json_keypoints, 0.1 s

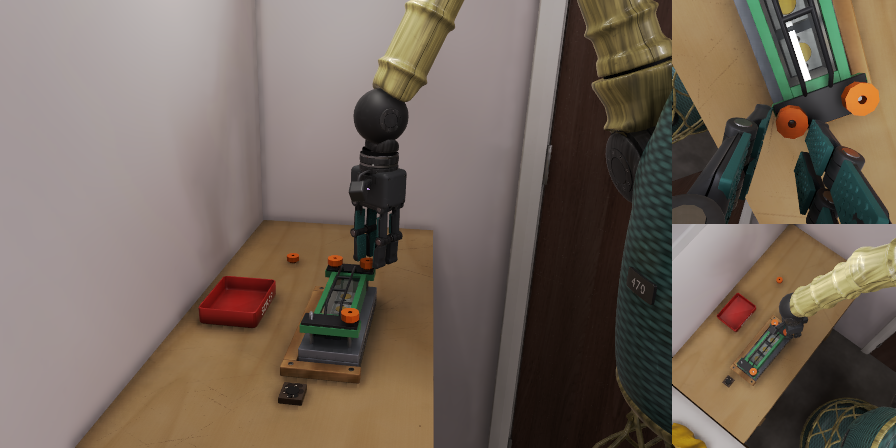R 512 -262 983, 0 1 -100, 64 -77 0, 32. Camera 631 663 1364, -5 -94 -34, -100 5 1
{"arm": {"points": [511.3, -263.3, 1102.9, 495.0, -242.4, 983.0, 528.7, -282.5, 982.9]}}

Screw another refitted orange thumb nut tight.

{"arm": {"points": [520.2, -268.9, 1102.9, 496.5, -259.6, 982.7, 545.6, -277.9, 983.0]}}
